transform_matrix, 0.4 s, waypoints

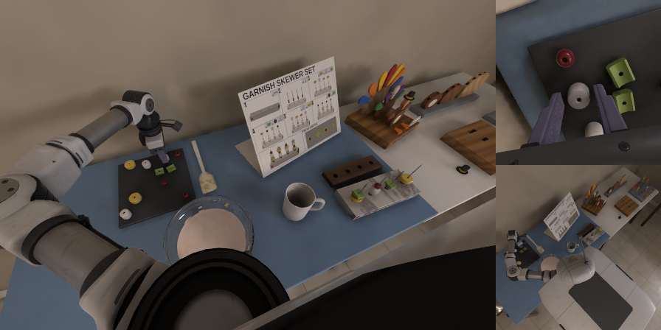R 809 75 38, 0 1 -100, -100 4 0, 38. Base. Head -22 52. Camera 240 -28 606, 57 -23 -79, -38 -93 0
matrix: -0.041 -0.999 -0.003 0.809 -0.999 0.041 0.007 0.075 -0.007 0.003 -1.000 0.038; gripper: 0.038
base: 0.000 0.000 0.000
head: -0.385 0.908

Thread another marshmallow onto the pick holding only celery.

matrix: -0.041 -0.999 -0.002 0.808 -0.999 0.041 0.008 0.074 -0.008 0.002 -1.000 0.029
